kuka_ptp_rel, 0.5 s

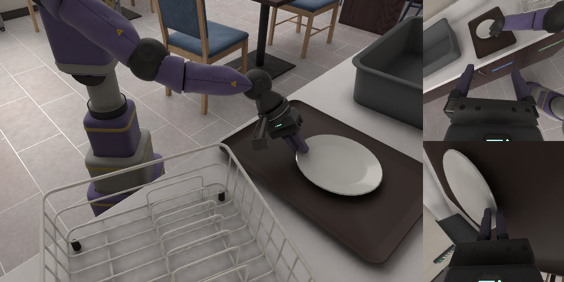R joints 54 25 -42 41 23 -46 128, 546 -293 33, 60 -25 -76, -71 29 -65, 8. L joints 65 34 -31 140 -109 88 5, 309 9 335, 48 -69 -54, -87 -33 -37, 68. Torso joints 461. Camera 371 -811 507, -3 75 -66, 100 4 -1

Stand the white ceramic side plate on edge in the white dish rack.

R: PTP_REL {A1 5.51, A2 2.74, A3 0.69, A4 5.43, A5 3.46, A6 -9.02, A7 -3.69}
R: GRIP(0.0)
L: PTP_REL {A1 0.15, A2 -0.05, A3 0.03, A4 -0.08, A5 0.10, A6 0.07, A7 0.03}
